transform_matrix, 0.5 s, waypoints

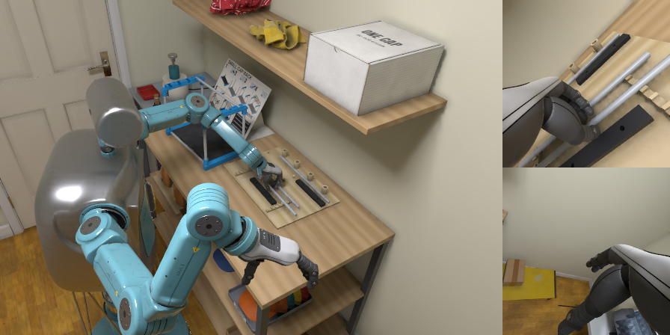R 437 -515 513, 9 -1 -100, 98 -17 9, 96, tips 15 -12 123, 21 106 124, 4 106 125. L 621 277 33, 1 0 -100, -93 -37 -1, 19, tips 15 -29 124, 21 -64 125, 4 -62 125. Base. Camera 297 -938 1122, 15 77 -62, 99 -16 4
right matrix: 0.169 0.982 0.088 0.437 0.986 -0.168 -0.012 -0.515 0.003 0.088 -0.996 0.513; gripper: 0.096; thumb: 0.015 -0.012 0.123; index: 0.021 0.106 0.124; middle: 0.004 0.106 0.125
left matrix: 0.375 -0.927 0.008 0.621 -0.927 -0.375 0.003 0.277 0.000 -0.009 -1.000 0.033; gripper: 0.019; thumb: 0.015 -0.029 0.124; index: 0.021 -0.064 0.125; middle: 0.004 -0.062 0.125
base: 0.000 0.000 0.000

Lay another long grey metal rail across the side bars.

right matrix: 0.162 0.983 0.090 0.438 0.987 -0.162 -0.012 -0.514 0.003 0.090 -0.996 0.512
left matrix: 0.374 -0.928 -0.003 0.619 -0.928 -0.374 -0.001 0.277 0.000 0.003 -1.000 0.028; gripper: 0.010; thumb: 0.015 -0.031 0.124; index: 0.021 -0.057 0.125; middle: 0.004 -0.056 0.126
base: -0.001 0.000 0.000
